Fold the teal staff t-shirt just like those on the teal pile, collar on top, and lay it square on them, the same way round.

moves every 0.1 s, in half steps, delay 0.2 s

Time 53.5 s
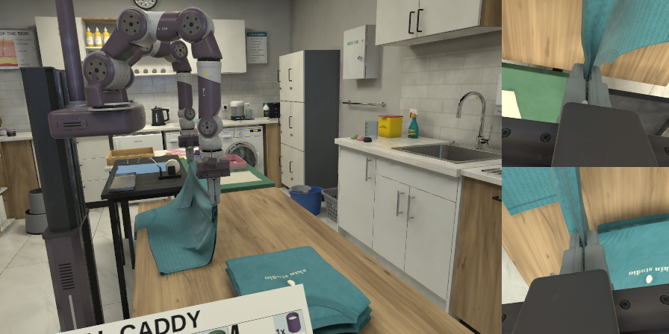C513 R471585507500600500596500527006e464459508 L427587657500600500404500472006e420460651

hold
R498496500
hold
hold
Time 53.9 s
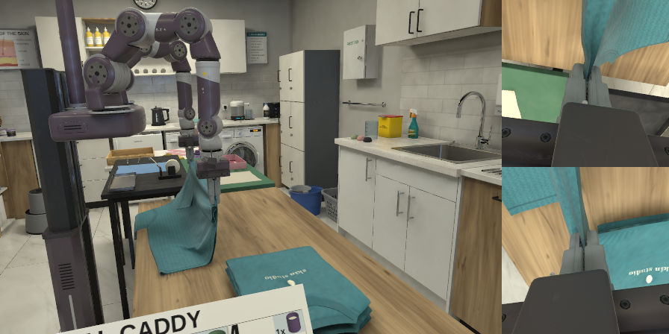C513 R471585507500600500596500527006e462459508 L426586657500600500404500472006e420459650

hold
hold
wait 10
R507506503 L506506503
R517514507 L515512507500500500500
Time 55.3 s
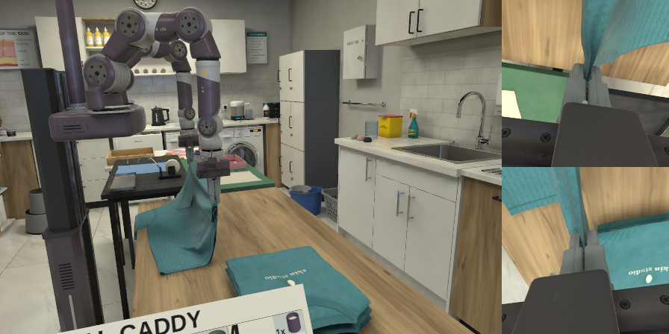C513 R471585507500600500596500527006e462459509 L427586657500600500404500472006e420459651

R523518508500498500500 L521516508
R523518506 L523518506
R525520507500500500500 L525520507
R527522507 L527522507
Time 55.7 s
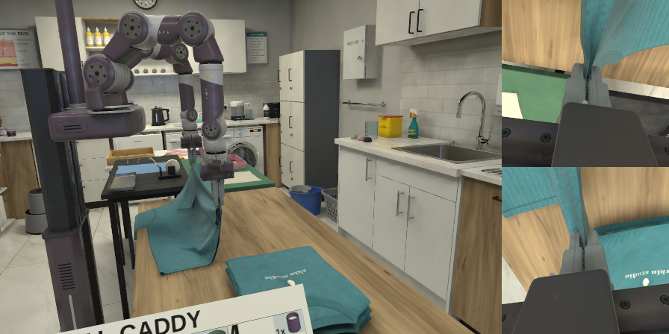C513 R474587509500600500596500528006e464462510 L429589658500600500404500472006e421462651

R529524508 L531524510
R531526508 L531524510
R533528510 L535526511
R535528511 L535528509
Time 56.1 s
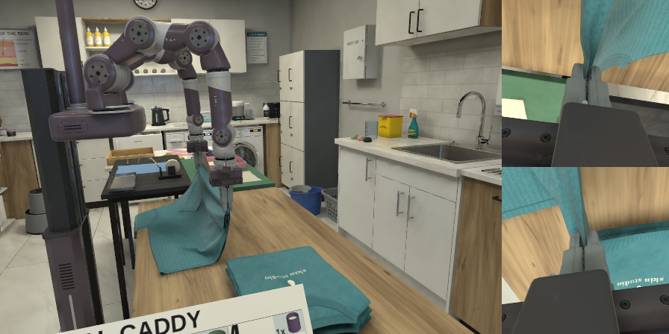C513 R481593510500600500596500528006e468467512 L436594660500600500404500472006e425468651

R535528509 L535528509
R533528508 L535526511
R533528510 L533526510
R531526510 L531526510
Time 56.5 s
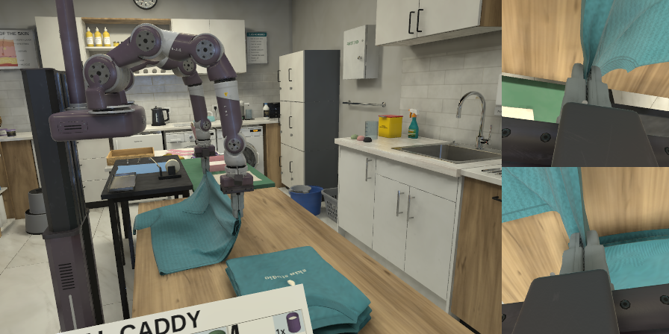C513 R489599513499600500596501528006e470475514 L444601662500600500404500472006e429476650

R531524508 L531524510
R529524508 L529522508
R525520507 L527520507
R523518506 L523518506
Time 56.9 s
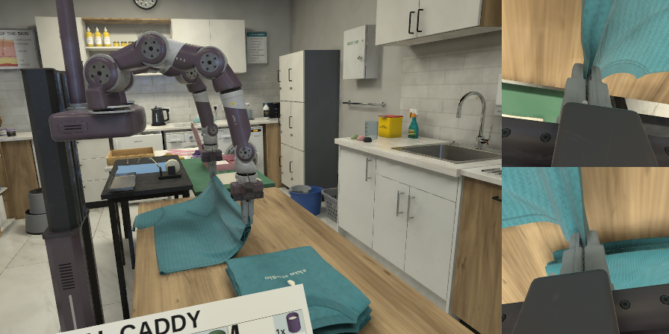C513 R496606515499600500596501528006e472483516 L452607664500600500404500472006e431484650

R521516506 L519514506
R515512505 L515512505
R508506501e484522501 L507506503
L500500500
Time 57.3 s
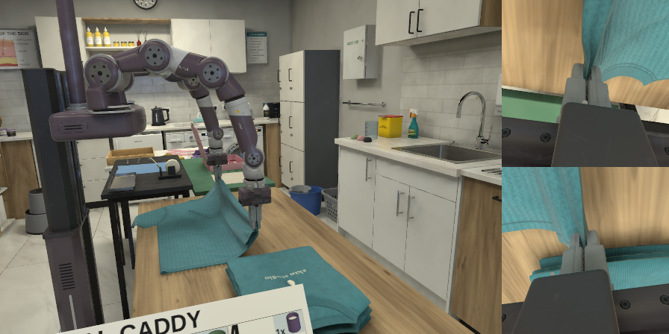C513 R502611517499600500596501528006e473490517 L457612666500600500404500472006e433491649

hold
hold
hold
hold
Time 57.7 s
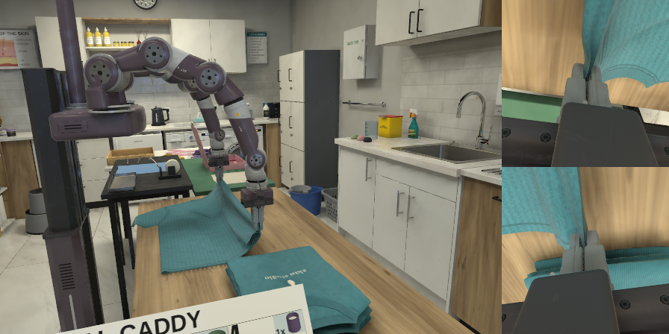C513 R503612517500600500596500528006e471493517 L458613666500600500404500472006e433492649

hold
R498496498
L498496500
hold
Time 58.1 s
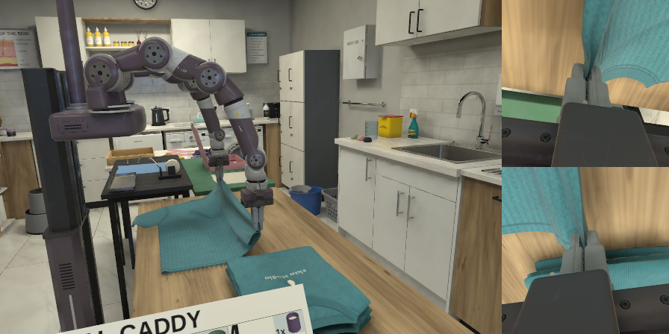C513 R503612517500600500596500528006e471493517 L459613666500600500404500472006e433492649

R498498500
hold
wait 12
R502502500 L502502500
R508508501 L507508503
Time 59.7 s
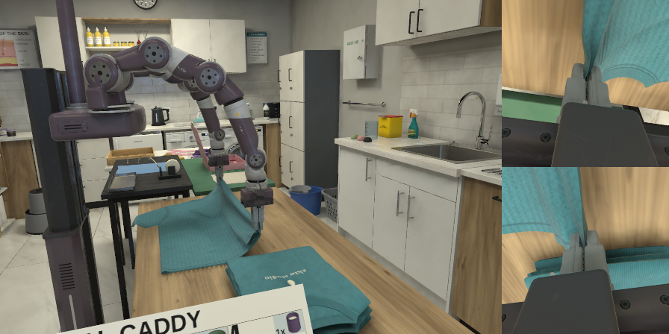C513 R503611517500600500596500528006e471492517 L459613666500600500404500472006e433492649

R512510502 L511510504
R514510503 L512512502
R513512505 L513512505
R515514505 L515512505
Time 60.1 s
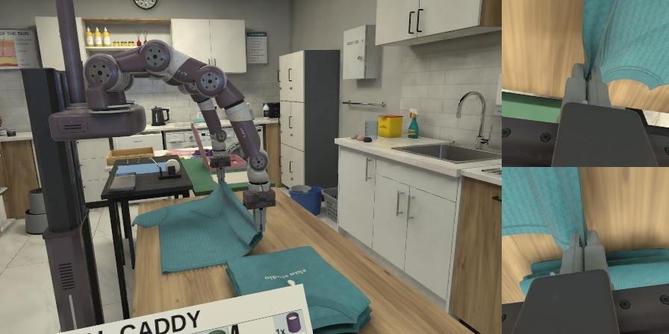C513 R505613517500600500596500528006e471495517 L461615667500600500404500472006e434495649

R517514505 L517514505
R519516506 L519516506
R519518506 L520518504
R519518506 L519518506
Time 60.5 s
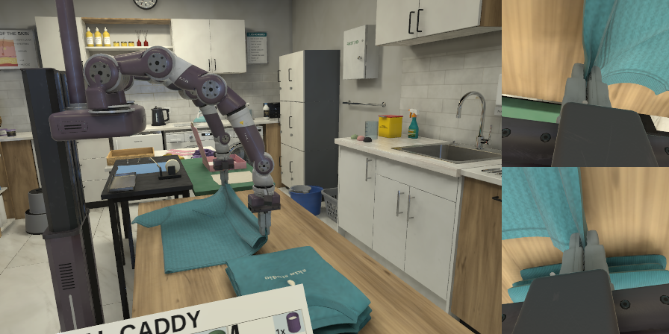C513 R509617519500600500596501528006e471501518 L465618668500600500404500472006e434500648

R519518506 L519516506
R521518506 L521518506
R522520504 L521518506
R522520504 L521518506
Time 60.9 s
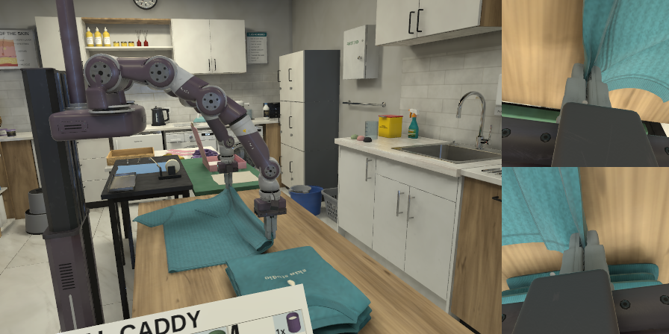C513 R514621520499600500596501528006e470509519 L470623669500600500404500472006e434508647

R523518506 L523518506
R521514508 L519514506
R509506504 L510506502
R500500500 L502500500
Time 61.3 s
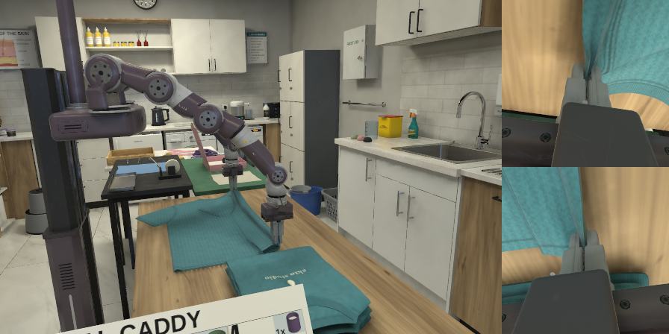C513 R520626522499600499596501528006e467522520 L475627671499600500404499472006e432521645

hold
hold
hold
hold
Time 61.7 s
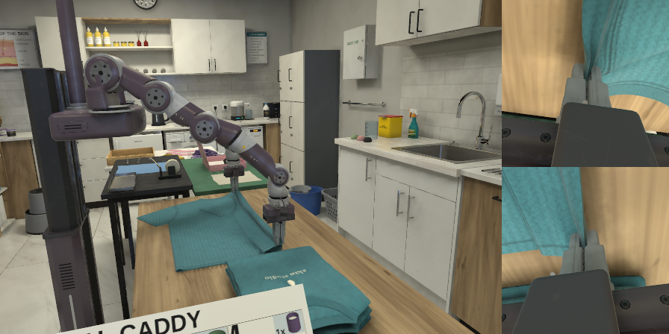C513 R521627522500600499596500528006e464529520 L476628671500600500404500472006e430527643

L496496499
hold
hold
R496494499 L496496499
hold
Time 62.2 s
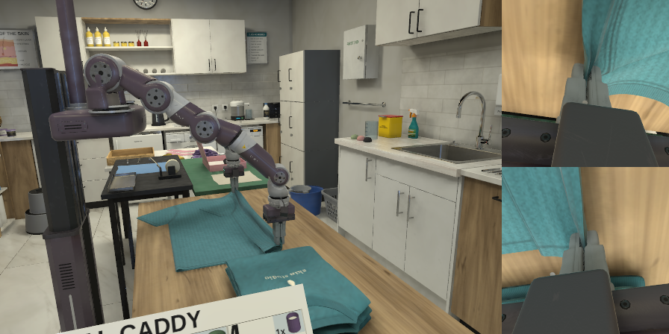C513 R521627522500600499596500528006e464529520 L476628671500600500404500472006e430526643

Re508486500 Le504496503
Re513482498 Le507490505
Re515482499 Le511486508
Re515484499 L498494500e513486509
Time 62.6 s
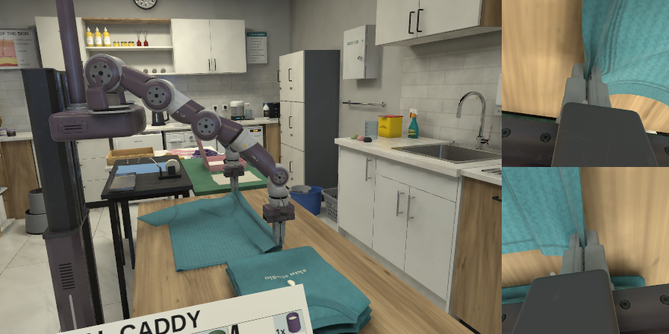C513 R521627522500600500596500528006e465527520 L476628671500600500404500472006e431525644

Re511488498 Le509490508
R496494499e506494499 Le505496505
Re504494499 Le506496503
hold
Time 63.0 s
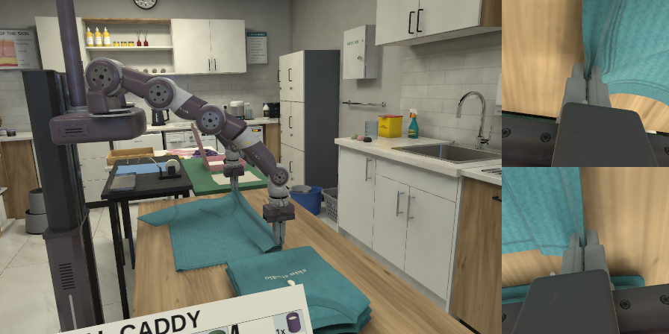C513 R521626522500600500596500528006e469523520 L476628672500600500404500472006e433522645

hold
hold
hold
hold
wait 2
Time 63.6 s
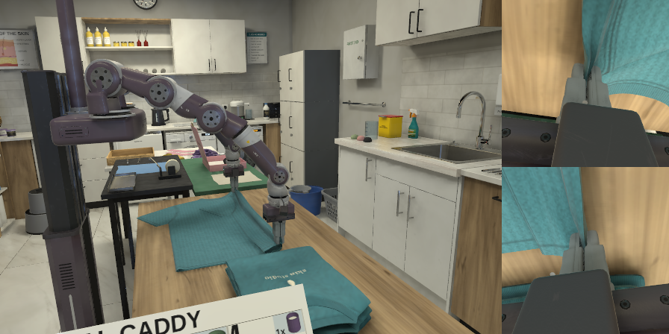C513 R521626522500600500596500528006e469522520 L476628671500600500404500472006e434521646

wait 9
R496496499e504496501 Le504498501
Re508492501 Le507494503
R498496500e510494502 L498494500e507492503
Re510494500 Le507492503
Re510494500 Le509494506
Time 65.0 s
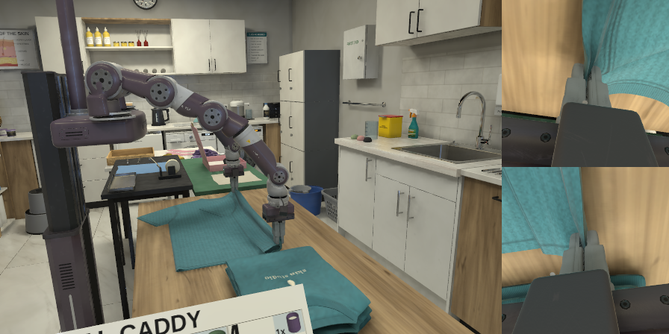C513 R520626522500600500596500528006e470520520 L476628671500600501404500472006e435520646

Re508494500 Le509496506
Re506496499 Le506496503
Re504500499 Le504500503
Re502502500 Le502502500
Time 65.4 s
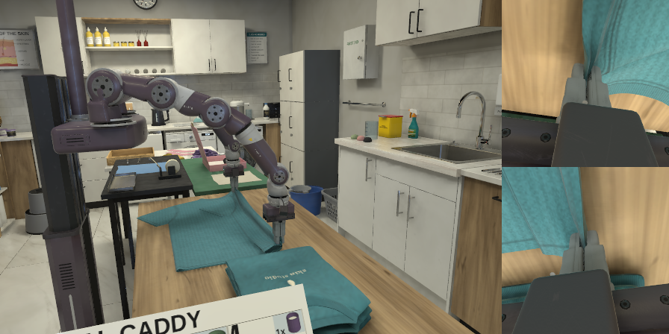C513 R521626522500600500596500528006e473518520 L476628671500600501404500472006e437517647

Re500502500 Le502504500
Re500502500 Le500504500
Re500504500 Le500504500
Re500504500 Le500504500
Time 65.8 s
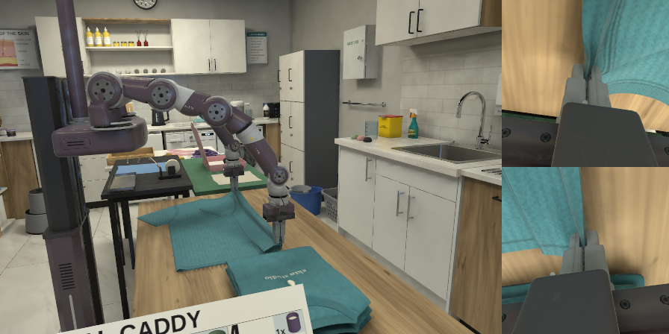C513 R520626522500600500596500528006e474517520 L476628671500600500404500472006e437516648

Re500504500 Le500504500
hold
Re498504500 Le500504500
hold
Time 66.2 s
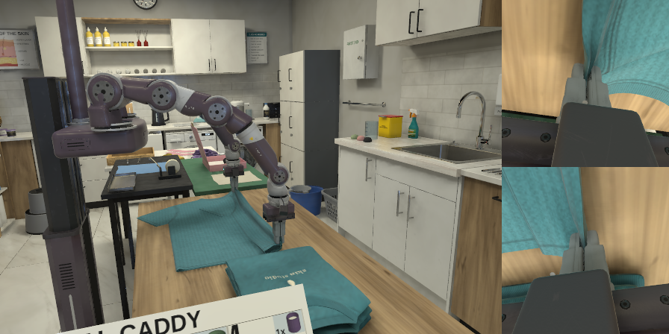C513 R520626522500600500596500528006e474517520 L476627671500600500404500472006e438516648

Re500504500 Le500504500
hold
hold
hold
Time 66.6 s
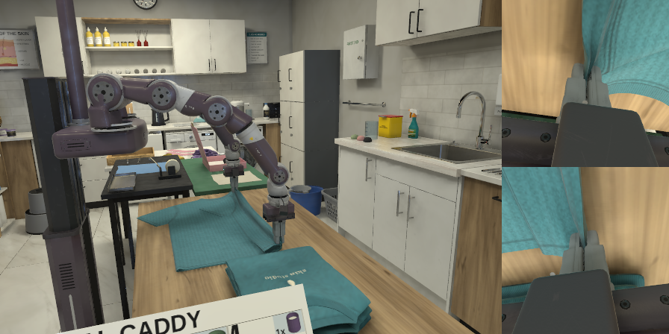C513 R520626522500600500596500528006e474517520 L476628671500600500404500472006e438516648

hold
hold
Re498504500 Le500504500
hold
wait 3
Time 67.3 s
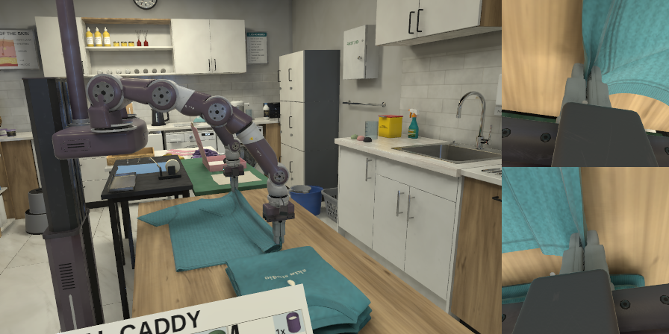C513 R520626522500600500596500528006e474517520 L476627671500600500404500472006e438516648

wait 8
R498496500
hold
hold
R508506501 L508506501
R518514503 L517512505
R521516506 L521514506
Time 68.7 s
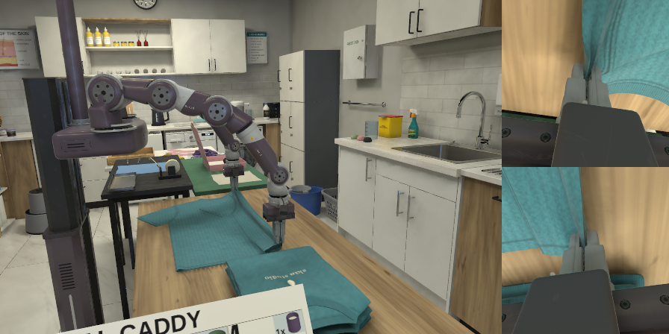C513 R520626522500600500596500528006e474517520 L476627671500600500404500472006e438516648

R519512506 L520510504
L510504502
hold
hold
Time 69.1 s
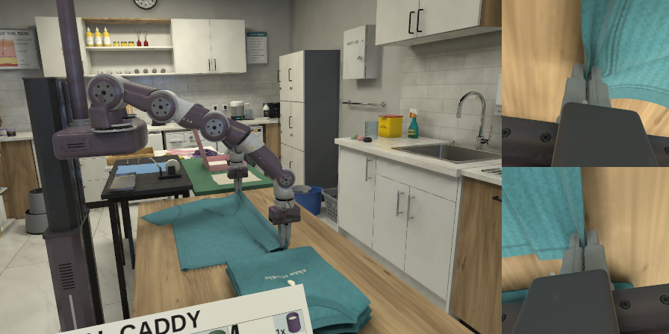C513 R525629523499600499596501528006e471528521 L481631673499600500404500472006e436526646

hold
hold
R498496500 L498496500
Re504498499 Le502500502
Re508492500 Le506496503
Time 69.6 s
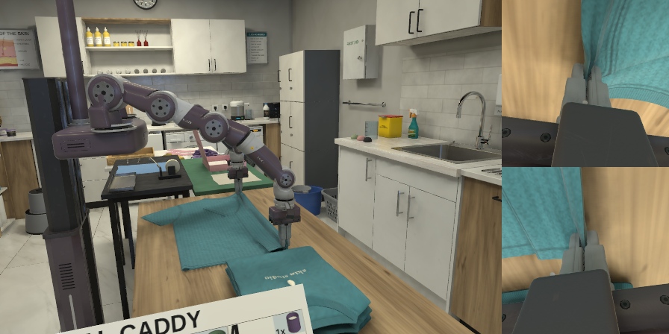C513 R525629523500600499596500528006e471529521 L481631673500600500404500472006e436527646

Re508492500 Le507494505
Re508492500 Le507492505
Re510492500 Le507492505
Re510492500 Le507494505
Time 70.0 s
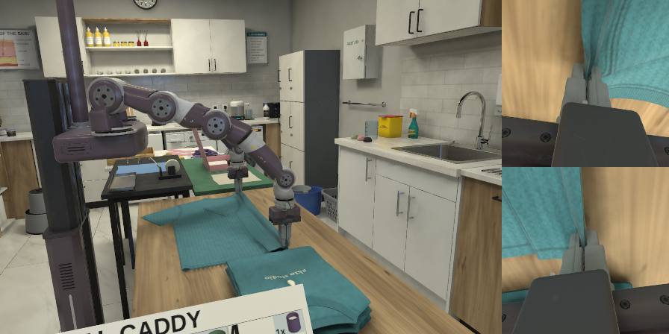C513 R525629523500600500596500528006e472527521 L481631673500600500404500472006e437526646

Re508494500 Le507496505
R498494498e506498499 Le507498505
Re504498499 Le506498503
R498496500e504500499 Le504500503
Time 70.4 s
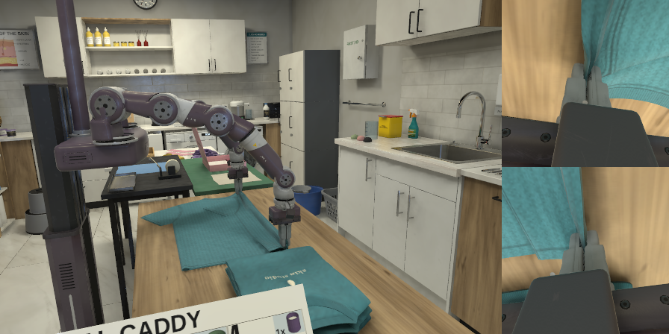C513 R525629523500600500596500528006e475524521 L481631673500600501404500472006e439523647

Re504502501 L498494500
Re502504498 Le502504502
hold
hold
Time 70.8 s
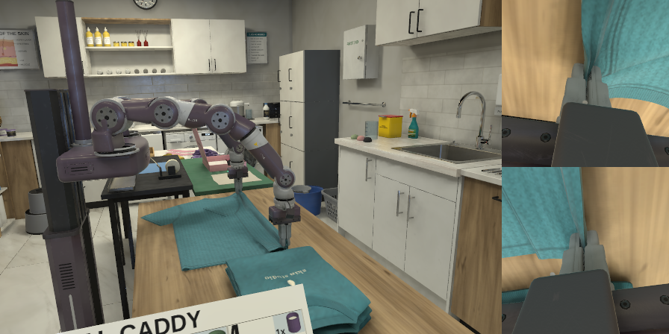C513 R525629523500600500596500528006e476523521 L481630673500600501404500472006e440522648

hold
hold
Re500506498 Le500506502
hold
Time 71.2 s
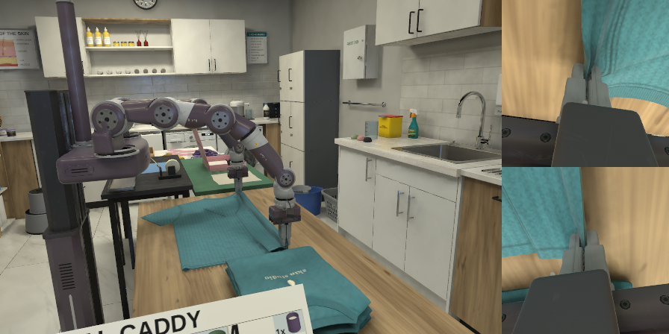C513 R525629523500600500596500528006e476523521 L481630673500600500404500472006e440522648

hold
hold
Re500506498 Le500506502
hold
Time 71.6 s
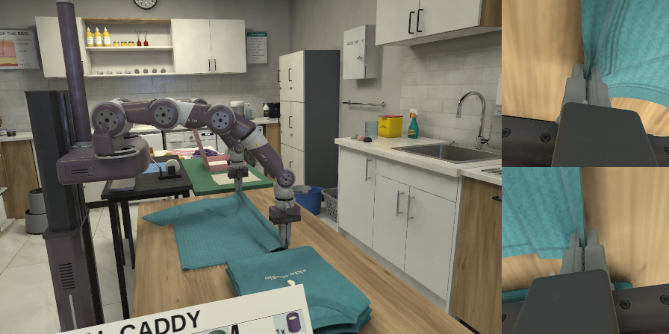C513 R525629523500600500596500528006e476523521 L481630673500600500404500472006e440522648

hold
hold
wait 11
R506504501 L506504501
R514508503 L512508502
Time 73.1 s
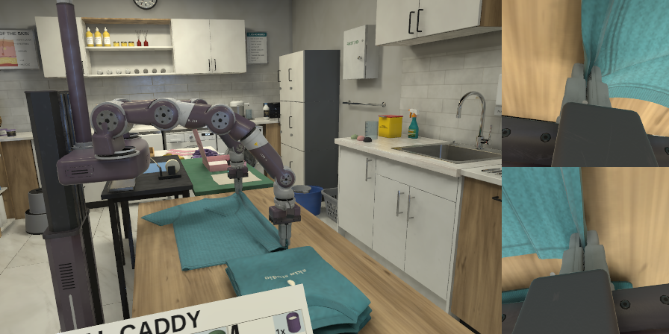C513 R525629523500600500596500528006e476523521 L481630673500600500404500472006e440522648

R513508505 L514508503
R509506504 L511506504
R504502501
hold
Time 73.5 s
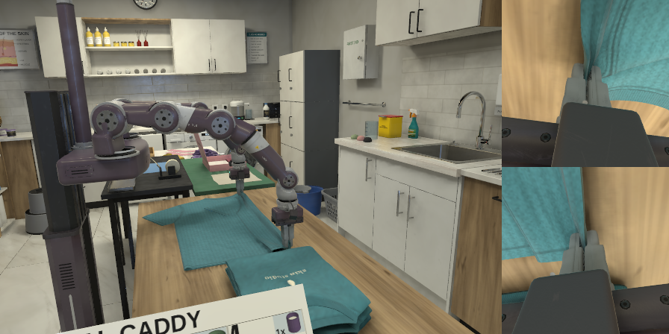C513 R528630524500600499596500528006e475528522 L483632673500600500404500472006e440526648

hold
hold
hold
hold
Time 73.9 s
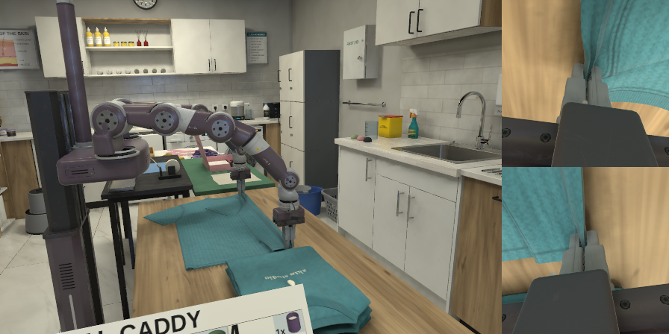C513 R529631524500600499596500528006e475529522 L484633674500600500404500472006e440528647

R498500500 L500498500
hold
hold
L498498500
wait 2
R498496500502500500524 L498496500498500500524
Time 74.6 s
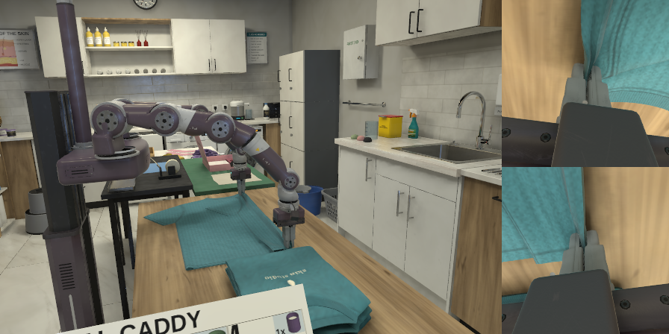C513 R529631524500600499596500528006e475530522 L484633674500600500404500472006e440528647

R500494500502500500534 L498494500498500500534
R502494500 L500494500
R502492500498500498515 L502492500500500500515
R504486501 L504488501
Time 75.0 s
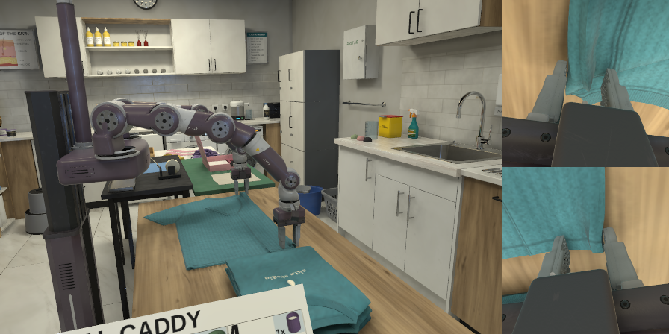C513 R529631524500600500596500528040e475530521 L484632674500600500404500472040e439528648

R506480501500500500505 L506482501500500500505
R506472501 L506472501
R504464501 L504464501
R502456500 L500454498
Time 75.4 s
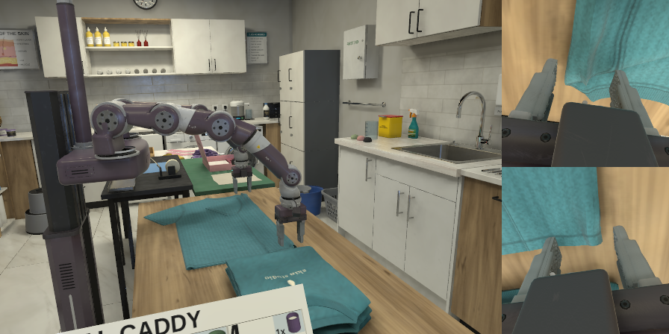C513 R531628525500600500596500528060e475528522 L486629675500600500404500472061e440528648

R496450499 L494450497
R488444498 L487446495
R477442494 L477444494
R461448489 L461446491
